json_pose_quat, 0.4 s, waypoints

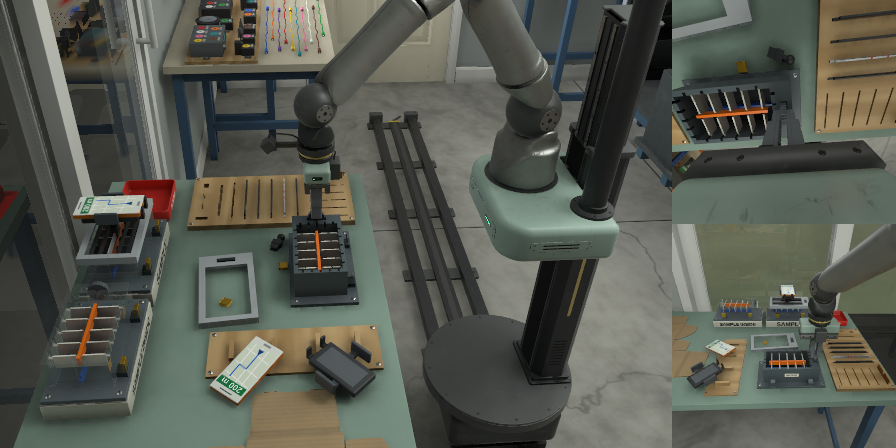R 521 201 935, 0 0 -100, 0 -100 0, 8. Base. Camera 571 1276 1674, -7 -81 -58, -100 8 1
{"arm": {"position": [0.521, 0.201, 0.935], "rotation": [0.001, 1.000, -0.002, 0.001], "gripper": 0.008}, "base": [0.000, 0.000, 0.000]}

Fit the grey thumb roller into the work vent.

{"arm": {"position": [0.521, 0.201, 0.933], "rotation": [0.000, 1.000, -0.002, 0.001], "gripper": 0.000}}
